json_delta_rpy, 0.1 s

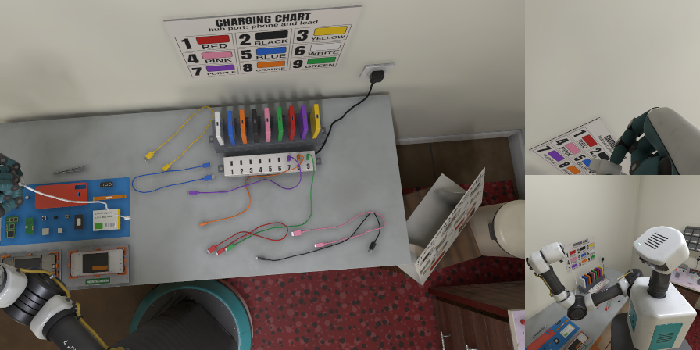R 432 -331 1396, -12 -61 -78, 56 -69 46, 5, tips 19 32 107, 18 59 108, 6 45 62, -10 43 56, -22 42 51. Base. Camera 48 -548 2091, 12 -11 -99, -72 -70 -1

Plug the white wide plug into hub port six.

{"arm": {"grip": 0.00}}
